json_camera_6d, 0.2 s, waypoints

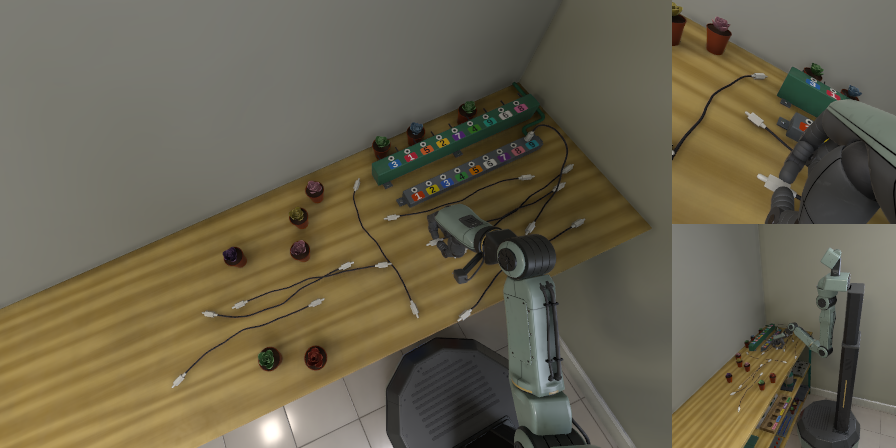R 253 41 816, -6 38 92, -35 -87 34, 0, tips 23 42 129, 25 66 131, 8 54 76, -13 51 68. Base. Camera 840, -11 -37 -92
{"arm": {"position": [0.253, 0.041, 0.816], "rotation": [-0.935, 0.304, -0.183, -0.350, -0.875, 0.335], "gripper": 0.000, "thumb": [0.023, 0.042, 0.129], "index": [0.025, 0.066, 0.131], "middle": [0.008, 0.054, 0.076], "ring": [-0.013, 0.051, 0.068]}, "base": [0.000, 0.000, 0.000]}

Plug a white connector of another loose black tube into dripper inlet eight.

{"arm": {"position": [0.253, 0.027, 0.789], "rotation": [-0.945, 0.316, -0.089, -0.328, -0.901, 0.284], "gripper": 0.000, "thumb": [0.024, 0.055, 0.122], "index": [0.028, 0.053, 0.123], "middle": [0.008, 0.054, 0.076], "ring": [-0.013, 0.051, 0.068]}, "base": [0.000, 0.000, 0.000]}
